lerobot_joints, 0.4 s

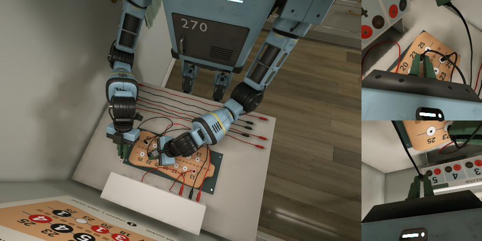R joints 36 21 -32 102 11 -79 34, 562 -197 149, 68 0 -73, 0 100 0, 10. L joints 41 -5 -36 67 42 -56 145, 531 -104 71, 32 -67 -67, -90 -44 0, 11. Torso joints 519. Base. Camera 580 85 836, -30 -14 -94, -31 95 -5
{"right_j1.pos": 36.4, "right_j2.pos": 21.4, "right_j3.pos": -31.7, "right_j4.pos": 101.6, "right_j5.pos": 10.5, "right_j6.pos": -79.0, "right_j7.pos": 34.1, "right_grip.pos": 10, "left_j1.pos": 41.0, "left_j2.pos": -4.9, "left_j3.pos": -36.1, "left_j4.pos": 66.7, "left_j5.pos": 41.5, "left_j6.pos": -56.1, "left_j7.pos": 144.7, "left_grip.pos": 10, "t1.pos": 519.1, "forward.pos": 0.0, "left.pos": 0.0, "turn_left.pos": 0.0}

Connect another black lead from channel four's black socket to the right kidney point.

{"right_j1.pos": 36.6, "right_j2.pos": 21.3, "right_j3.pos": -31.6, "right_j4.pos": 101.6, "right_j5.pos": 10.6, "right_j6.pos": -79.0, "right_j7.pos": 34.1, "right_grip.pos": 0, "left_j1.pos": 41.2, "left_j2.pos": -5.4, "left_j3.pos": -36.3, "left_j4.pos": 64.1, "left_j5.pos": 41.1, "left_j6.pos": -55.3, "left_j7.pos": 143.8, "left_grip.pos": 0, "t1.pos": 518.6, "forward.pos": 0.0, "left.pos": 0.0, "turn_left.pos": 0.0}
